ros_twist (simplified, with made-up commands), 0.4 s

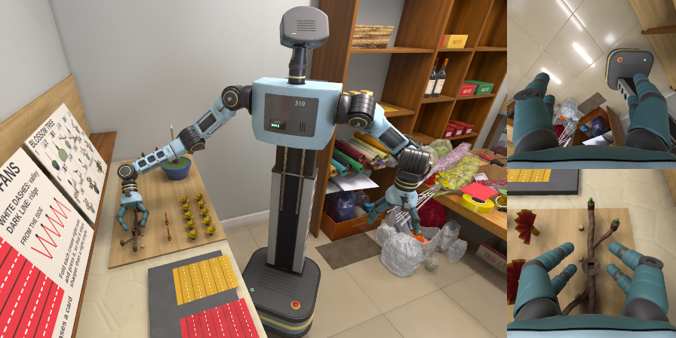R 449 -512 58, 54 49 -68, 68 -74 0, 47, tips 19 -31 131, 19 31 131, -19 31 131, -19 -31 131. L 260 397 216, 0 0 -100, 0 -100 0, 112, tips 19 66 131, 19 -66 131, -19 -66 131, -19 66 131. Base. Camera 1041 212 751, -83 -31 -47, -36 93 2

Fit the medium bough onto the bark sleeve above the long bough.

right_twist: {linear: {x: 0.006, y: 0.004, z: -0.010}, angular: {x: 0.01, y: 0.00, z: 0.00}}
right_gripper: {position: 0.047}
right_thumb: {thumb_x: 0.000, thumb_y: 0.000, thumb_z: 0.000}
right_index: {index_x: 0.000, index_y: 0.000, index_z: 0.000}
right_middle: {middle_x: 0.000, middle_y: 0.000, middle_z: 0.000}
right_ring: {ring_x: 0.000, ring_y: 0.000, ring_z: 0.000}
left_twist: {linear: {x: 0.001, y: 0.000, z: 0.000}, angular: {x: 0.00, y: 0.00, z: 0.00}}
left_gripper: {position: 0.112}
left_thumb: {thumb_x: 0.000, thumb_y: 0.000, thumb_z: 0.000}
left_index: {index_x: 0.000, index_y: 0.000, index_z: 0.000}
left_middle: {middle_x: 0.000, middle_y: 0.000, middle_z: 0.000}
left_ring: {ring_x: 0.000, ring_y: 0.000, ring_z: 0.000}
cmd_vel: {linear: {x: 0.000, y: 0.000}, angular: {z: 0.000}}
